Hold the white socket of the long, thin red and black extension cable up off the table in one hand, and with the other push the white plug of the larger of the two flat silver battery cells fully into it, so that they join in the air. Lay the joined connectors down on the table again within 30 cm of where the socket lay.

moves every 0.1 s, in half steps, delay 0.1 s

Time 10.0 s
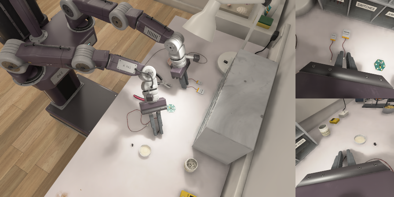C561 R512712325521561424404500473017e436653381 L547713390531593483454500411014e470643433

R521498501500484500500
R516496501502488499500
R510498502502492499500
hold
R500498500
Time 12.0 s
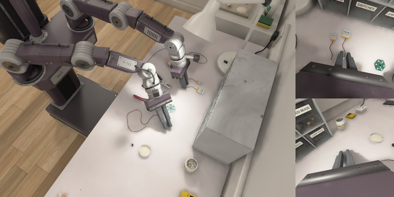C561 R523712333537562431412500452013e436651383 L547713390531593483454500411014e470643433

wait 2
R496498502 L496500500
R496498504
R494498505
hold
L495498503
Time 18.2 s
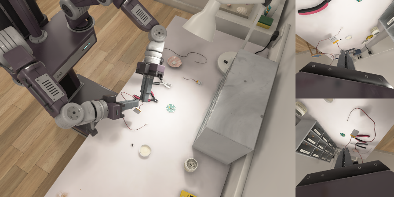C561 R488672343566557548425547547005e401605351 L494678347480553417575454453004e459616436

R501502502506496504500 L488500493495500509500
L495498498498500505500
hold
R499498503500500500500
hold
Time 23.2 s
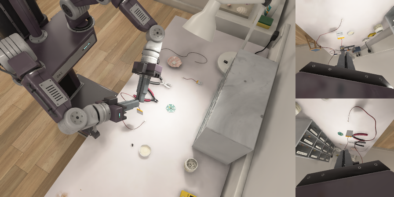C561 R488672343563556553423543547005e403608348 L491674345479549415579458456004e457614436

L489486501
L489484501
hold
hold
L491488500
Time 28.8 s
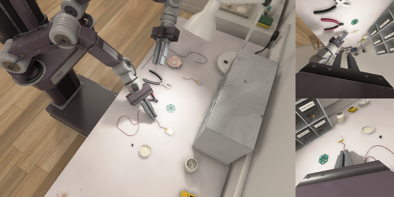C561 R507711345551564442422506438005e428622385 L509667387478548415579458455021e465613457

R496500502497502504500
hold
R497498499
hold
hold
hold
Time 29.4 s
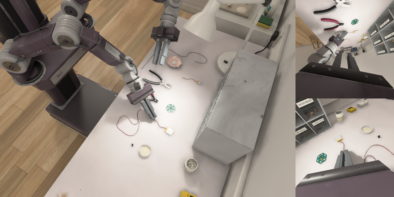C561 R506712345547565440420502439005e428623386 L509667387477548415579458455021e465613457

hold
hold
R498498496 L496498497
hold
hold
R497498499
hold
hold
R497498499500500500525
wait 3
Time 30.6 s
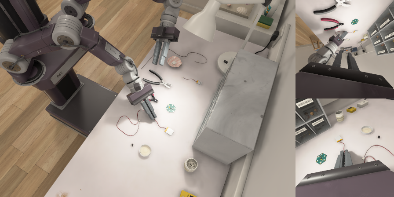C561 R506712344547565440420502439010e428623386 L509667387477548415579458455021e465613457

hold
hold
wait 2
R497486499
R496470500
R493452499
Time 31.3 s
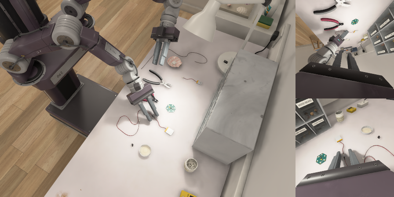C561 R506711344547565440420502439030e428623386 L509667387477548415579458455021e465613457

R487442497
R483438493
R479440493
R473446491
R471454490
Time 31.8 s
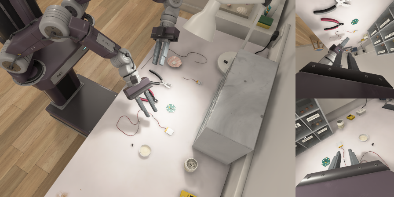C561 R503697344548565440421502439030e422612385 L509667387477548415579458455021e465613457

R471464492
R477472494
R482482495
R489488496
R492494497
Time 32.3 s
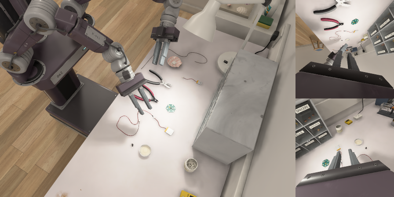C561 R498689342548565440421502439030e415605384 L509667386477548415579458455021e465613457

hold
R497498499
hold
hold
hold
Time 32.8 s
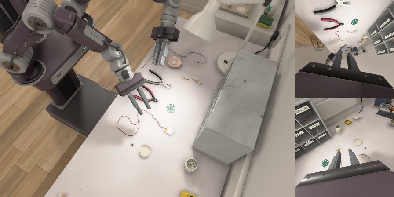C561 R497688342547565440420502439030e414604384 L509667386477548415579458455021e465613457

hold
hold
hold
hold
hold
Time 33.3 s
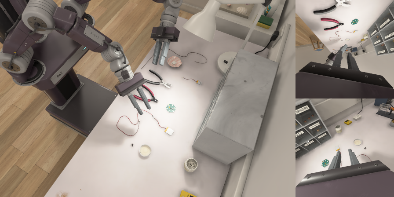C561 R497688342547565440420502439030e414604384 L509667386478548415579458455021e465613457

done
